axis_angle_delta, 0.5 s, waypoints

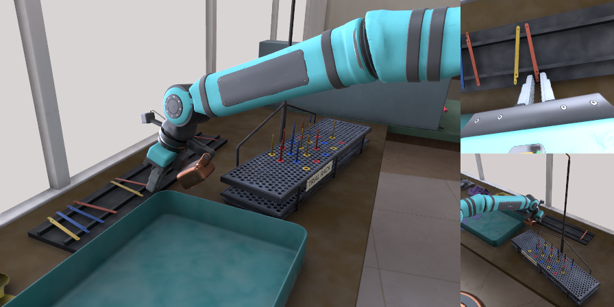R 851 191 31, 38 18 -91, 43 -90 0, 14. Base. Camera 189 600 438, 65 -65 -39, -70 -72 2

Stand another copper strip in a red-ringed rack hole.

position: 0.0 -0.1 0.0; rotation: -0.54 0.84 -0.01 0.1; gripper: 0.4
base: 0.0 0.0 0.0
